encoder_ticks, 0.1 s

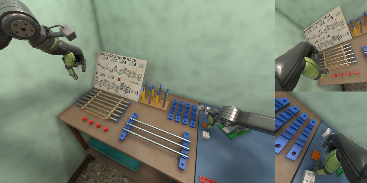R joints 91 54 -118 97 -135 51 -95, 546 -324 36, -1 0 -100, 95 -31 -1, 27, tips 16 18 107, 16 76 107, 6 44 74, -10 40 66, -21 39 59. L joints 138 69 -110 113 89 -79 43, 454 310 363, 0 0 -100, -100 1 0, 25, tips 15 -19 125, 15 -75 125, 6 -44 74, -10 -40 67, -21 -39 59. Torso joints 398. Base. Camera 106 14 596, 75 13 -65, 17 -99 0
3080,2668,702,3147,511,2629,963,27,16,18,107,16,76,107,6,44,74,-10,40,66,-21,39,59,3614,2828,792,3329,3065,1153,2538,25,15,-19,125,15,-75,125,6,-44,74,-10,-40,67,-21,-39,59,398,0,0,2048

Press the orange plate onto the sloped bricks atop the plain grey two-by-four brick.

3049,2658,701,3124,490,2604,982,27,16,18,106,16,77,107,6,43,74,-10,40,66,-21,40,60,3614,2827,793,3328,3065,1153,2537,25,15,-19,125,16,-75,125,6,-44,74,-10,-40,67,-21,-39,59,398,0,0,2048
